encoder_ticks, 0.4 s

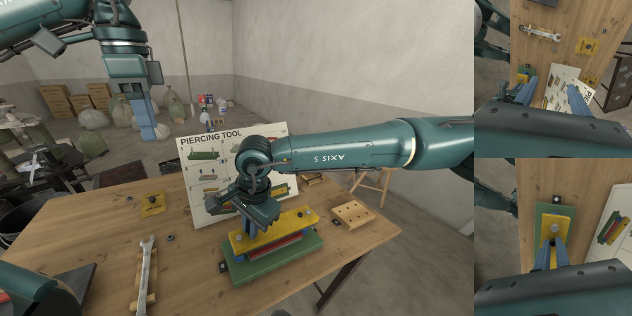R joints 108 7 -101 103 -74 78 -53, 351 44 122, 0 -1 -100, 57 82 -1, 12. L joints 140 53 -103 102 -55 111 -3, 367 259 359, 0 0 -100, 82 57 0, 58. Torso joints 373. Base. Camera 116 21 473, 83 20 -53, 23 -97 0
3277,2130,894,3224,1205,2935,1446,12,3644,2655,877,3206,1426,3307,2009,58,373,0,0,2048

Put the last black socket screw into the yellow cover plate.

3328,2118,845,3225,1251,2877,2050,0,3643,2657,877,3207,1425,3306,2008,58,373,0,0,2048
